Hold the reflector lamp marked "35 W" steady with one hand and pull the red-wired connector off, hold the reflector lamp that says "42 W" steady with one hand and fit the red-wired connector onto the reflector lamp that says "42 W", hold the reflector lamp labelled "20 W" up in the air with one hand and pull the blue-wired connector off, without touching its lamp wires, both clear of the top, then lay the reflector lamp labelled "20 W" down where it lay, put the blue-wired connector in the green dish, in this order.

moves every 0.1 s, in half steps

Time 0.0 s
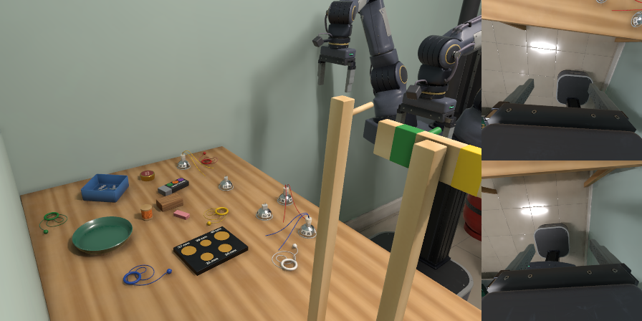C525 R578579561500600500443500582110e616504628 L613594471500600500443500582110e683510497

R503498501 L503498501
B504500502
B513499507
B525499513
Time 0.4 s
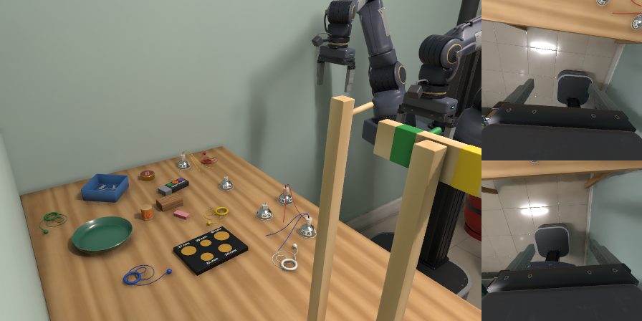C525 R576579558500600500442500582110e613504626 L612594468500600500442500581110e681510496

B537499519
R497502497 L497502497 B547498524
B555498529
B560498531
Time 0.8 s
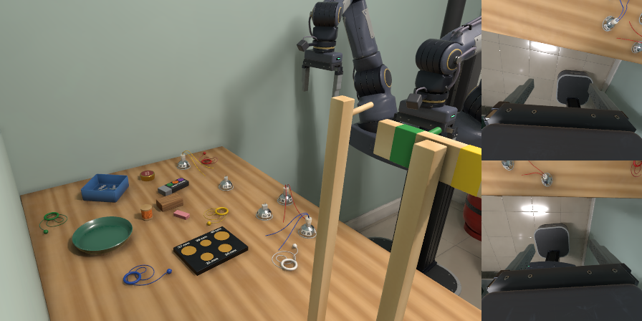C525 R560579537500600500436500577110e594504610 L603594451500600500436500577110e671510485

B563498532
B562498532
B558499531
B553499528
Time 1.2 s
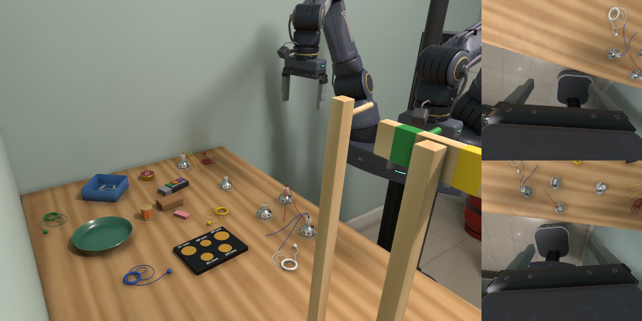C525 R543579510500600500429500570110e570504585 L594594428500600500429500570110e659510469

B545498523
B535498518
B523499512
B511500506
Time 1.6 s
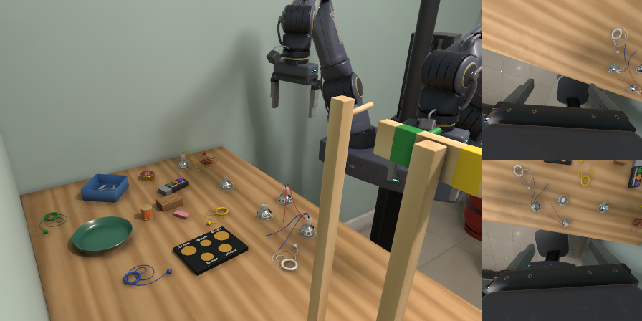C525 R535579496500600500426500567110e557504570 L590594416500600500425500567110e652510459

hold
hold
hold
hold
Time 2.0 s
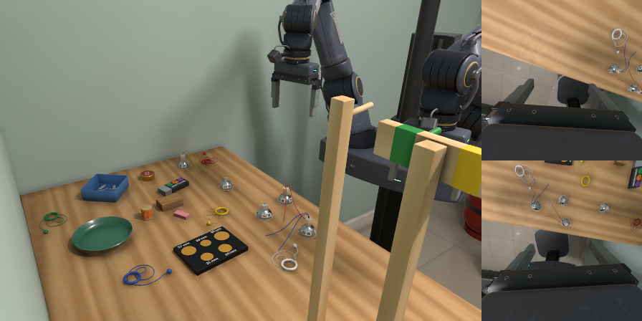C525 R535579496500600500426500567110e556504569 L591594416500600500425500567110e652510458

hold
hold
hold
R498508505497496503460 L493504514500498500460
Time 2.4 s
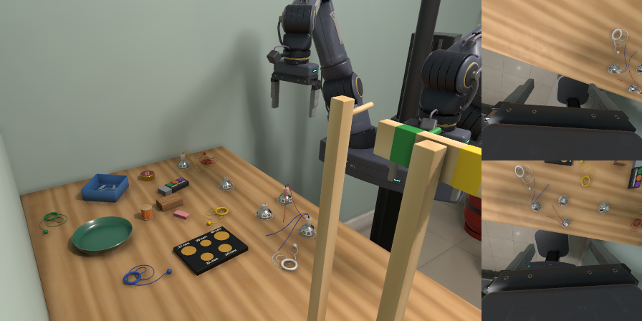C525 R535579496500600500425500566110e556504569 L591594417500600500425500566110e652510458

R491518510493490505500 L485512531502494499460
R485532520488484507500 L473522553502488499460
R480544524483476512500 L462530573503484497500
R479552527481474513500 L458534584503484497500
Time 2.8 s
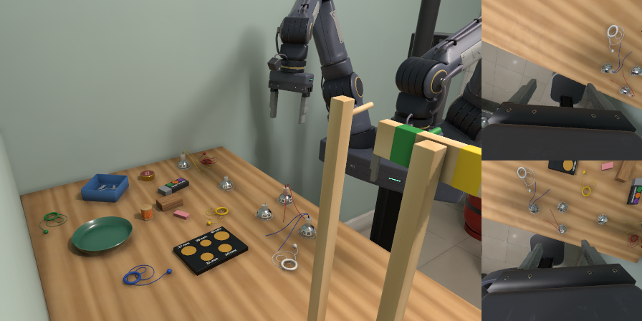C525 R531588500494599490416500555071e558503575 L584600429502600502419501559093e648510460

R477554528480472513500 L456536587504482498460
R477556528477470512500 L452538589504480498460
R479554527476472510500 L451536587504480498460
R481554526478472510500 L451534587506482499468
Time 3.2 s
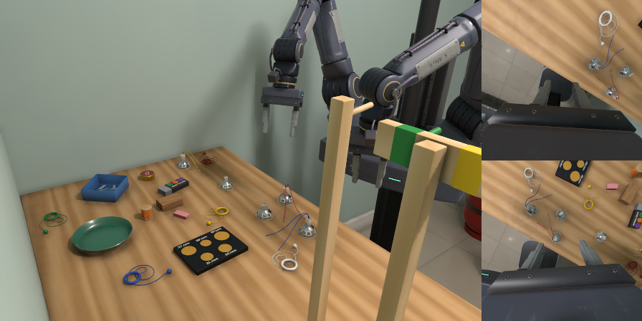C525 R526600505490595471406501535070e562503582 L573608449503600505411501546036e638511463

R486556522477472508500 L450530585506482499500
R494556516476472506500 L450526581504482498500
R499556512478472505500 L448526580504482498500
R501552508480474504500 L452522574504484500500
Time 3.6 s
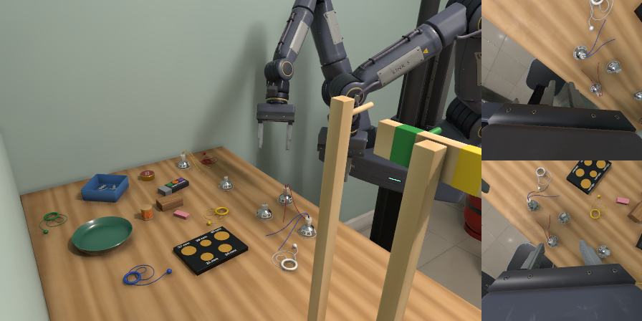C525 R525613509494589454401501515070e559504581 L561615467504600509406501533025e626513468

R507550506480476504500 L456520568504486500500
R509550505480478504500e433534516 L455520566504486500500
R507550506481478502500 L456522568504484500500
R508552508480476500500 L455522570504484500500
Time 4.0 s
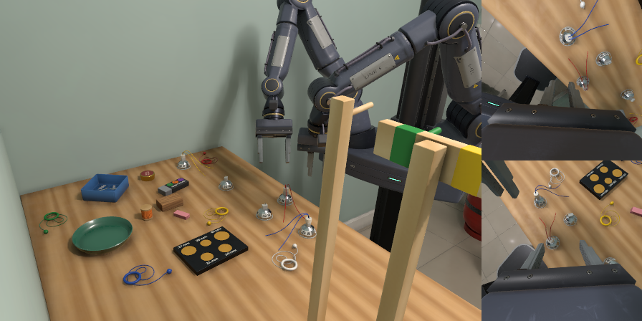C525 R526625510502581441400501498070e544512584 L551620482503599512402501522025e616517474

R511554506478474499500 L451526572504484500500
R515558504475472498500 L448532575504482500500
R519558505475472498500 L448542571504482500500
R525556502477474497500 L451550563504482500500
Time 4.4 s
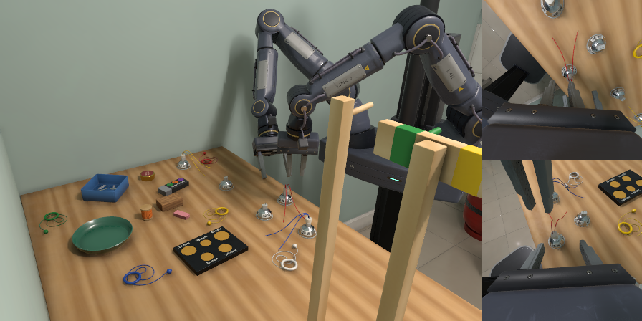C525 R529638510517568429403500477070e526534599 L539628498502599516400501509025e604525482

R522542501483480497500 L465542544503486503500
R518528501490486498500 L479530527503490503500
R510514502 L490514513
R505504502499498498500
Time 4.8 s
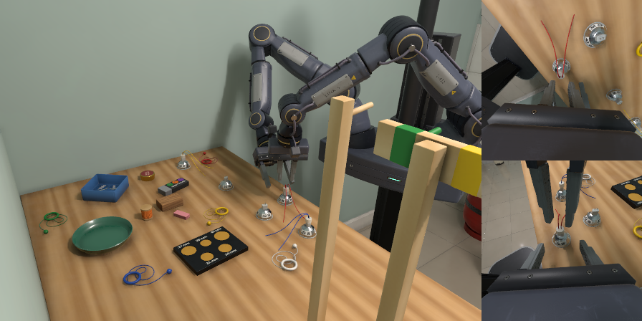C525 R532644511524563426405500469070e520546603 L534634503501598518400500503025e598530486

hold
hold
R502498499
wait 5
R504496500 L504496500
hold
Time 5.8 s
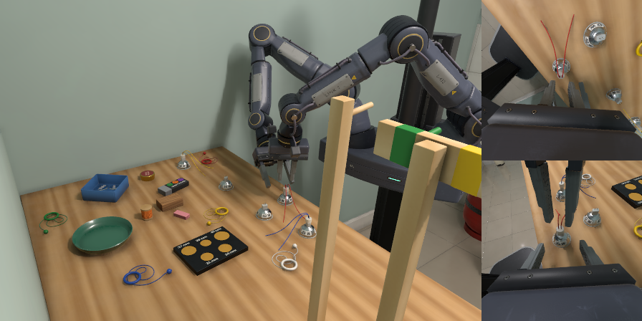C525 R532643511525563426405501468070e520546603 L534634503500598518400500503025e598530486

R502498499
hold
hold
R506502493 L504506500
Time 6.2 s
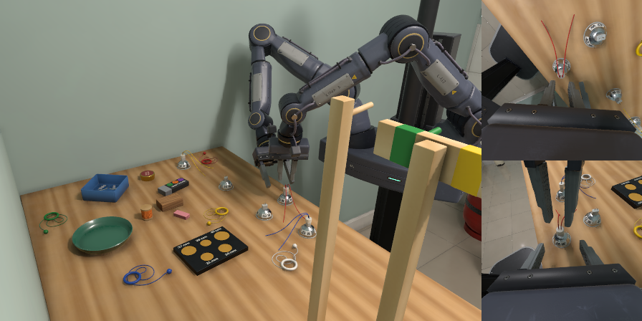C525 R532643510525563426405501468070e520546603 L535634503500598518400500503025e598530486

R509508485 L504514500
R514516472500498500500 L504524498500498500500
R514522463 L504528498
R514522463 L504528500
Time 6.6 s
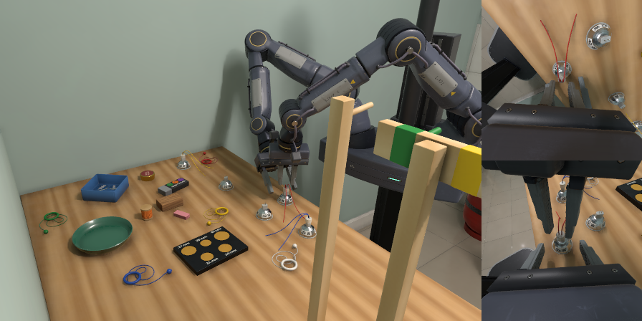C525 R534647505526563426405501468070e516552600 L535639503501598518400500502025e596532485

R514518472 L503522501
R510512483 L503516501
R505506491 L503508501
R503502497 L502502499
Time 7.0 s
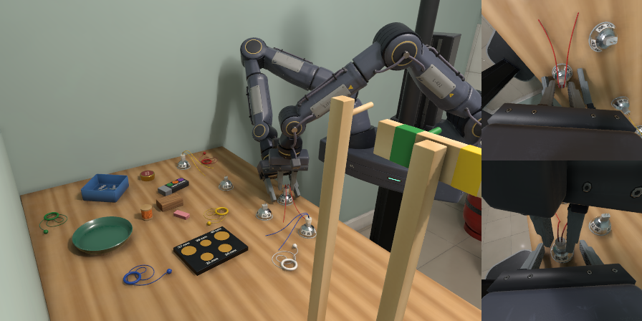C525 R535650500526563426405501468070e513557597 L535643503500598518400500502025e595534485

hold
hold
R502498499501500502460 L503498501500500500475
R502498499501500502460
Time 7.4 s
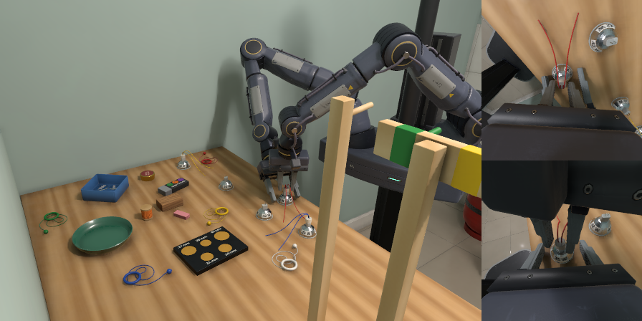C525 R535650500525563427405500468070e512557597 L535643503501598518400500502023e595534485

R503498501500500500460
R503498501500500500460
R503498501500500500460
R502498499500500500490
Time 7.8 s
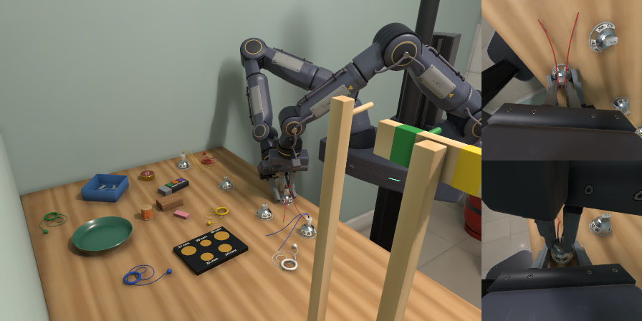C525 R536650500526563427405500467044e512557597 L535643503501598518400500502016e595534485

R502498499498500501490
R503498501498500501490
hold
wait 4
L502496499
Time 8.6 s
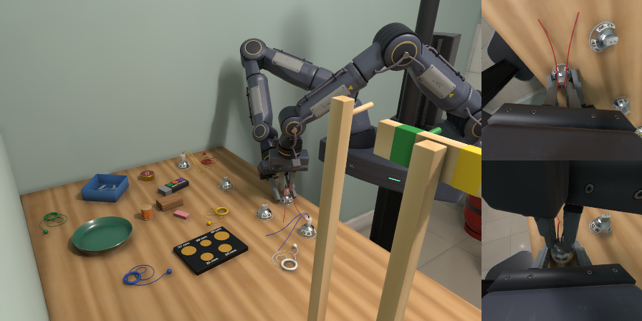C525 R536650500525563426405500467044e513558598 L535643503501598518400500502016e595534485

L502492499
R502500499 L502486499
L502482499
R501502502503500501500 L501472502
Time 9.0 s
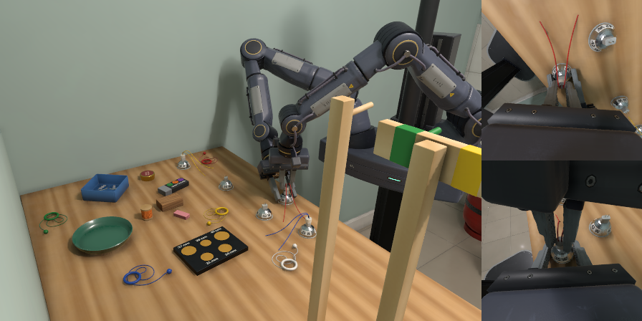C525 R536650500526562426405500467044e513558598 L535641503501598518400500502016e595534485

L501466502
L504472500
L504478498
L504486500
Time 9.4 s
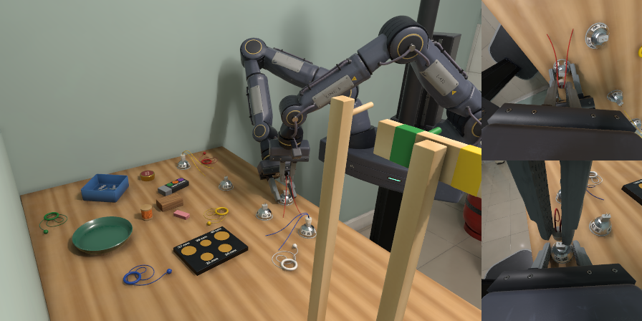C525 R536650500526563427406500467044e512557597 L535635503500598518400500502016e598530486

hold
hold
L502500499
R502498499500500500526
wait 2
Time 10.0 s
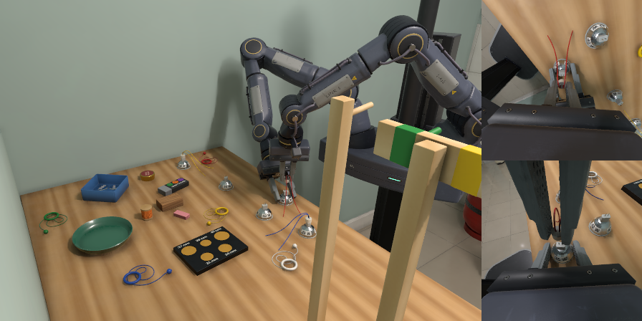C525 R535650500526563427406500467044e512557597 L535635503501598518400500502016e598530486

hold
hold
hold
R503498501 L503496501
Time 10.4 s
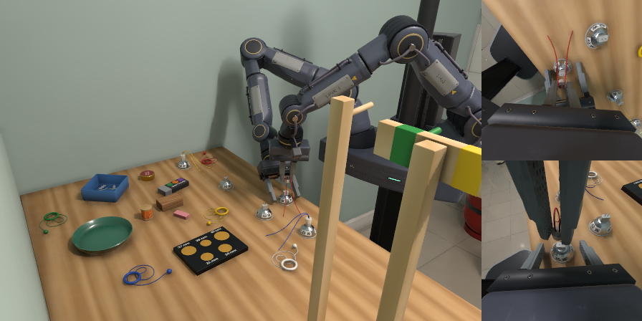C525 R535650500526563427406500467070e512557597 L535635503501598518400500502016e598530486

R501494508 L503488501
R497484517 L503476501
R492472527 L502458499
R489460535500496500500 L500444496500498500500
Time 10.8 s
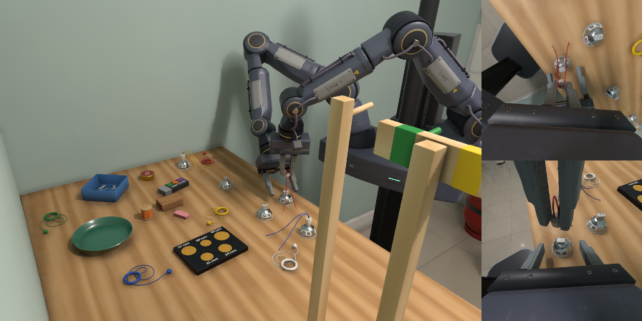C525 R534646505526563427406500467070e515552599 L535628503500598518400500502016e600528486

R486444528500490500500e536420488 L496436491500496500500
R483436512500482500500e534416468 L490434487500496500500
R476438486498474501500e520438452 L484442479500496500500
R468446468500468500500 L479454472500494500500
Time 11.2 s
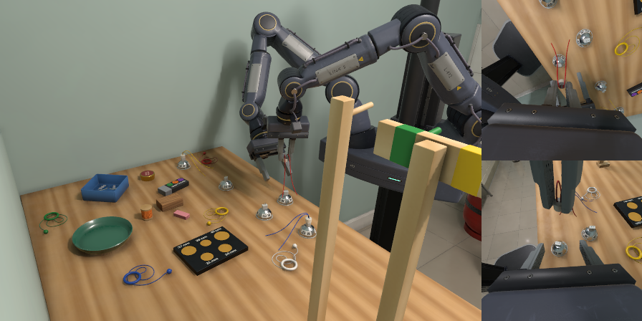C525 R529633505537563431412500453070e522536593 L532615499500598518400500498016e603524486

R457464453500466500500 L468470462500494500500
R449484444500466500500 L462486453500494500500
R448504442500466500500 L459498452500494500500
R449514444500466500500 L459504452498494501500
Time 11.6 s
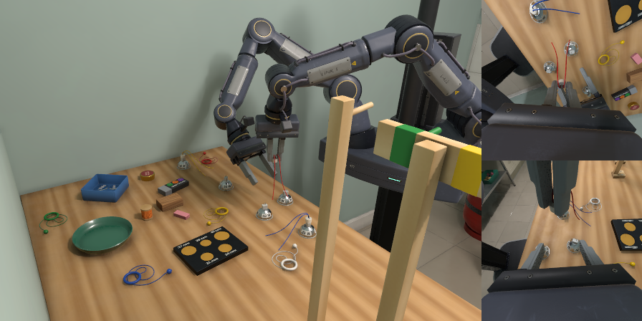C525 R517631493554563444428500431070e516539578 L523612489499598518400501493016e599530483

R461534456500468500500 L469518459498494501500
R470550467498470501500 L477528468500494500500
R482548479498478501500 L485528480501496502500
R493532488500486500500 L491520491
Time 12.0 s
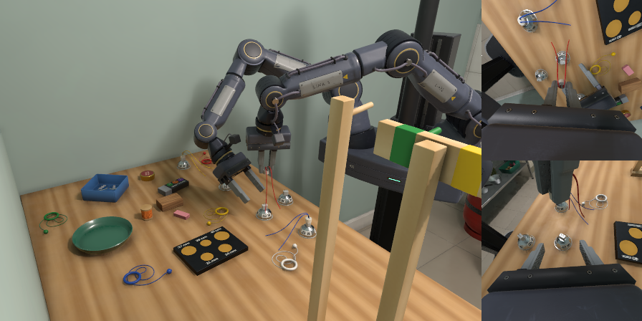C525 R511640487564562455443500418070e508554565 L517618483499598518400500490016e594538480

R498514496 L501508497498498501500
L504502498
hold
hold
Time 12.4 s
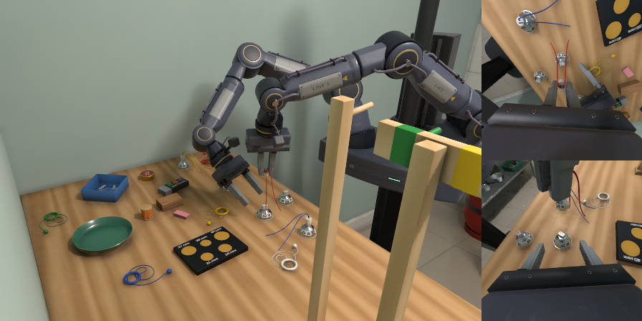C525 R510642487565563457444500417070e507557563 L517619483498599517401500489016e593538481

hold
hold
hold
R509504496
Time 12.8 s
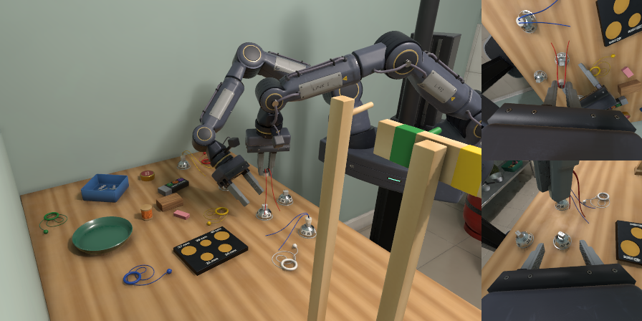C525 R510642487565563456444500417070e507556563 L517619483498599517401500489016e593538480

R517512490 L503500501
R526522484 L503502501
R532530479 L504502500
R532528479 L504504498
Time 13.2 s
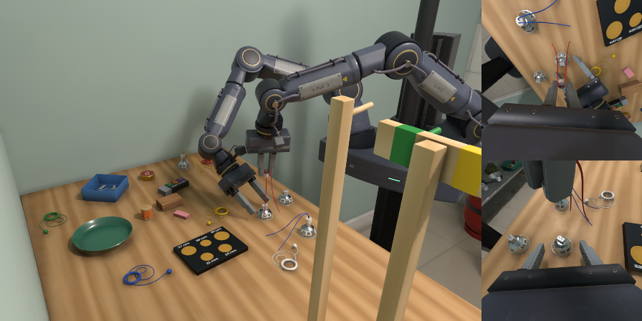C525 R516647483565562457444500417070e506559561 L517620483498599517401500489016e593539481

R528522483 L504504498
R519514489 L503508501
R511506495501500502460 L503514501
R505502498501500502460 L504530500
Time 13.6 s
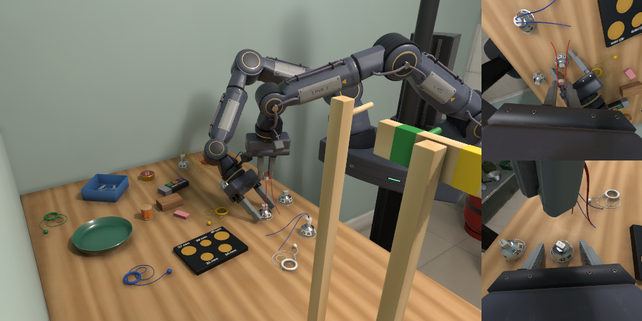C525 R519650481565563457444500417070e506561559 L517623483498599517401500489016e593539480

R502500499500500500460 L504546498
L502558499
L503562501
R503496501500500500460 L503552501
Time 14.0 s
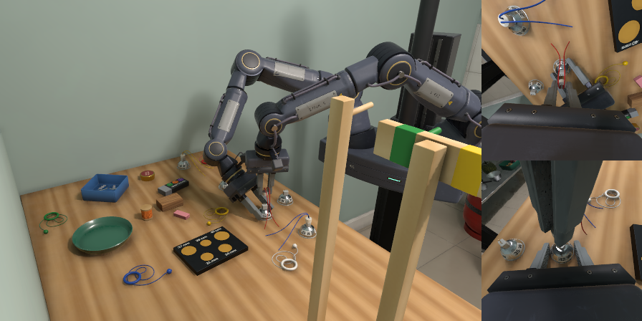C525 R519651480565563457444500417045e506561559 L517636483499599517401500489016e590545480

R503496501500500500490 L504538500
R503498501498500501490 L504520498501500502500
R503498501498500501490 L503510501
R503498501500500500490
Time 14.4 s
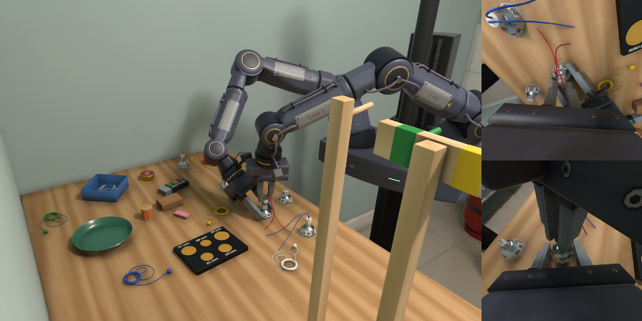C525 R519650481565563456444500417045e506561559 L517641483498598517401500489016e589547479

L503498501
R502498499
hold
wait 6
L502500499
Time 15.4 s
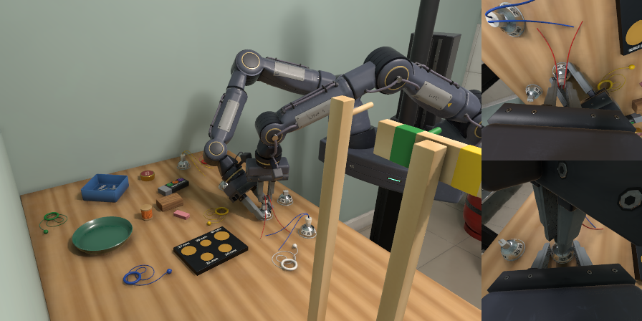C525 R519650481565563456444500417045e506561559 L517640483498598517401500489016e589547479

hold
L504502498500502500500
L502502499
L502504499500500500500
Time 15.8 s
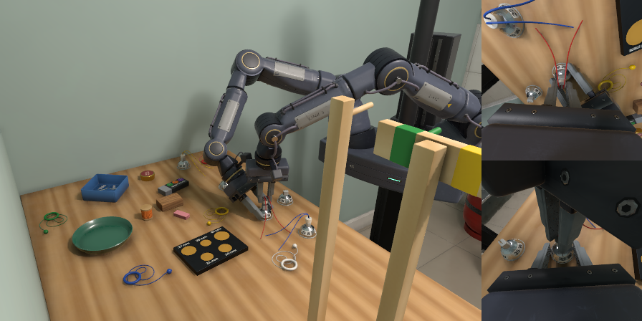C525 R519651480565563456444500417045e506561559 L517641482498598517400500490016e589548479

L503506501
L504508500
L504510500
L504512500
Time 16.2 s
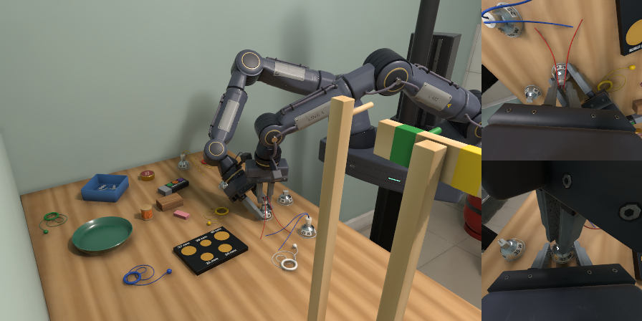C525 R519651481565563456444500417045e506562559 L517641483498598517401500490016e588548479

L504514500
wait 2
L506508499
L506502499
L506498499
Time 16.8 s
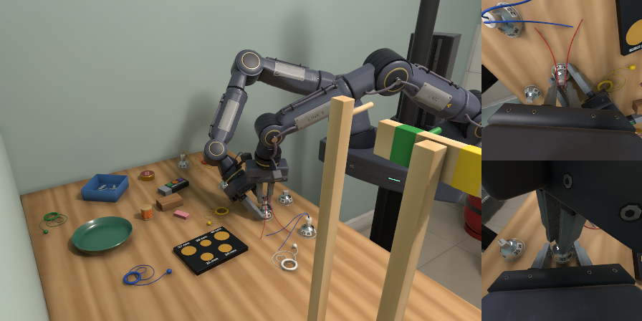C525 R519651480565563456444500417045e506561559 L517641482498598517401500490016e588548479

L506492499
Le501502493
hold
L502498499
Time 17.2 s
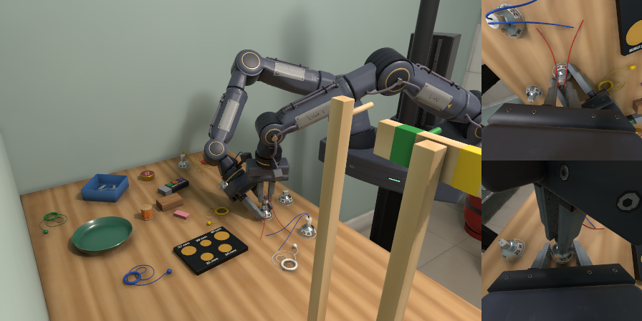C525 R519650480565563456444500417045e506561559 L518641482499599517401500490016e589548478

hold
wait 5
L503500501
hold
L503502501
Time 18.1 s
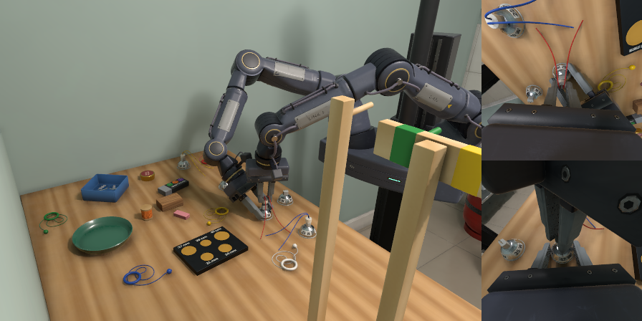C525 R519650481565563456444500417045e506561559 L517641482498598517401500490016e589548478

L503502501
L503506501
L503508501
L503508501500502500500
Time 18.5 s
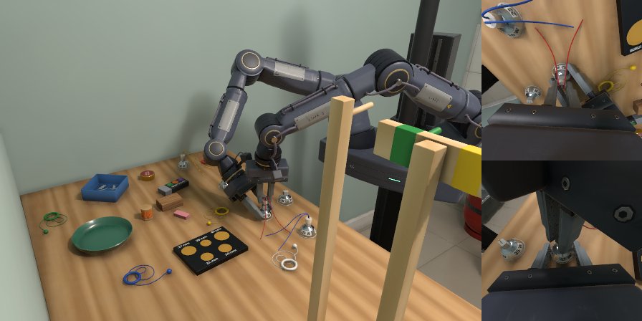C525 R519651481565563456444500417045e506562559 L517641483498598517401500490016e589548478

L504510500
hold
hold
L504512500
L504516500
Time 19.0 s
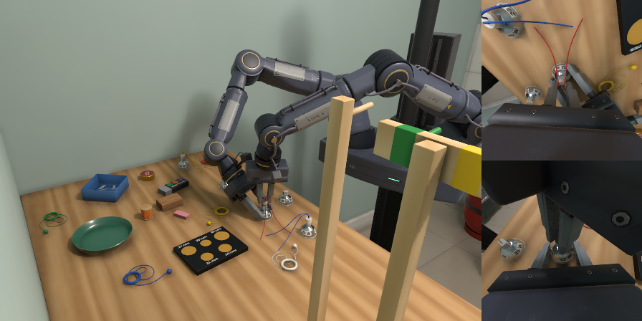C525 R519651481565563456444500417045e506562559 L517642483498598517400500491016e588549478

L504518500
L504522500
L504524500
L504520500
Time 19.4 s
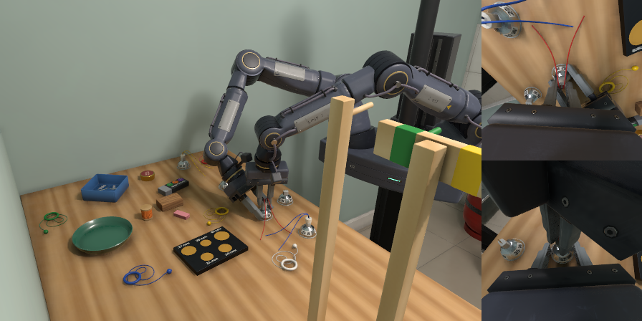C525 R519651481564563456444500417045e506562559 L517643483498598517400500491016e588550478

R504496500500500500500 L504520500
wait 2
L504514500
L504508500
L504500500
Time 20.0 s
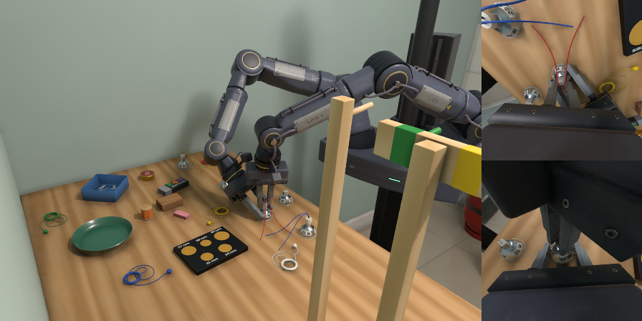C525 R519651481564563456444500417045e506561559 L517643483498598517400500491016e588550478

L504496500
R503498501 L504494500
hold
hold
R501500502500500500525 L502496499500500500510
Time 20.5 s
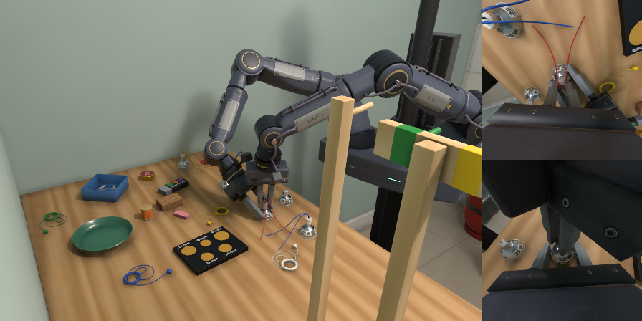C525 R519650480565563456444500417045e506561559 L517643483499599517400500491016e588549478

L502496499500500500506
hold
hold
hold
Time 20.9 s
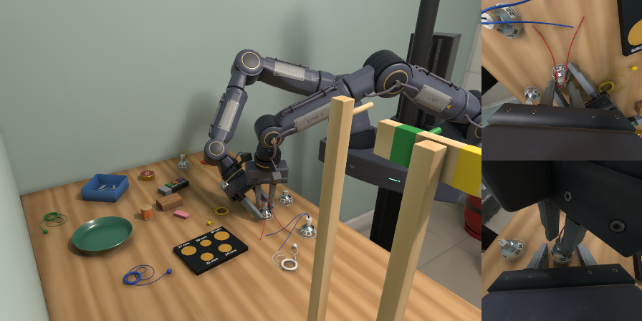C525 R519650481565563456444500417063e506561559 L517642482499599517400500491022e588549478

hold
R502498499 L504498500
R497492503 L504488500
R491486509 L503476501500500500540
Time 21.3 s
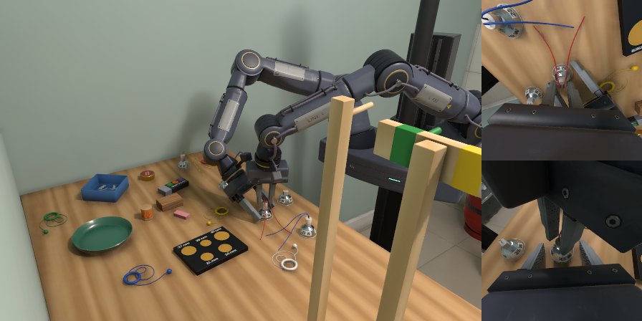C525 R519650481565563456444500417070e506561560 L517642482499599517400500491022e589549478

R480476515 L505460498498502501540
R474468520501500502460 L510452493496506500540
R470460522502496504460 L520458487489514500540
R473456523504492505460 L530472478485520500535
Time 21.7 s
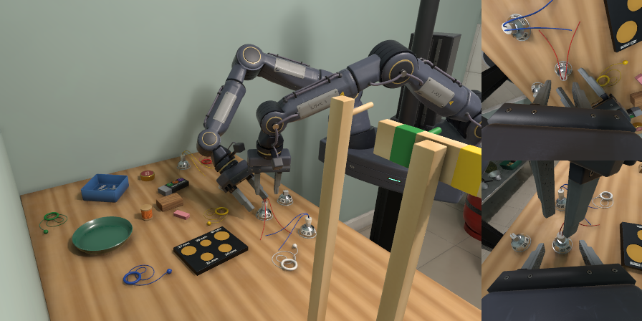C525 R513644485564564457445500417062e507557562 L519633481499599513400500496049e591542479

R478452520507486510463 L535482471480526500500
R484448518508480514500 L537488470478530501500
R487444519507478516500 L539492470477530503500
R488444518507478516500 L538494468477530503500
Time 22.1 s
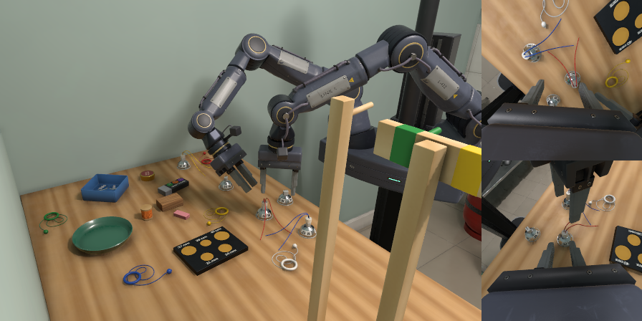C525 R508633489563572469456500410026e511548561 L527630474499600498401499517069e596534481

R488442516507478516500 L537494470477530503500
R486442517507478516500 L538498472478528505500
R488444516505478517500 L539500474480528509500
R489446514505476517500 L538498472480530509500
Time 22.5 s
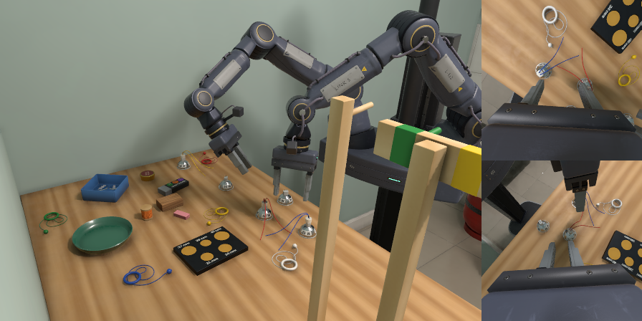C525 R505620493557581483472500404025e515539559 L535630468492598482408500539069e603526484

R497450503505478517500 L536498473480530509500
R506456489504478518500 L536500473481530511500
R518462477502476519500 L536498473480530513500
R529468466502478519500 L534498474482530514500
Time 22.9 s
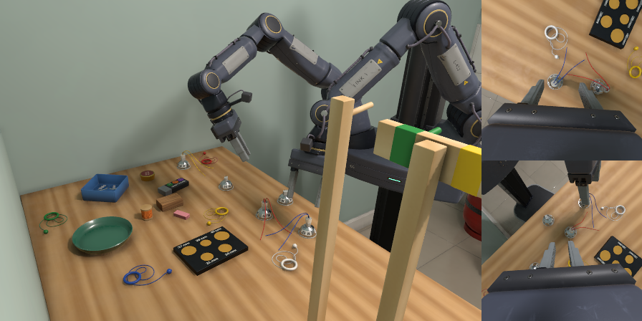C525 R505611491547588495489500401025e520533556 L542630462479593471419500559069e609519487

R536476462502478519500 L537498475482530514500
R538484462500478520500 L535498476482528514500
R541488460499478518500 L535500480483530516500
R541488458499478518500 L537502484486530517500
